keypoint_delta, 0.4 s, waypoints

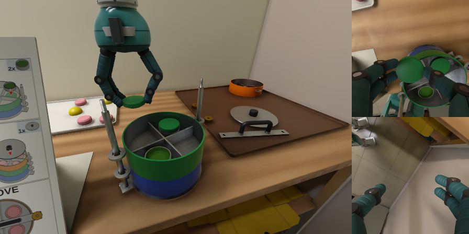R 488 117 99, 0 100 -1, 63 1 77, 80, tips 0 -49 146, 12 48 147, -12 48 147. L -87 111 276, 0 100 0, 100 -1 7, 38, tips 0 28 145, 12 -27 147, -12 -27 147. Base. Head 30 30. Camera 259, 0 50 87, 100 0 0

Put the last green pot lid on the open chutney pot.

R500499501471500465529500535t500457488i500544487m500544487 L547491423485499486517499517t500490498i500507499m500508498
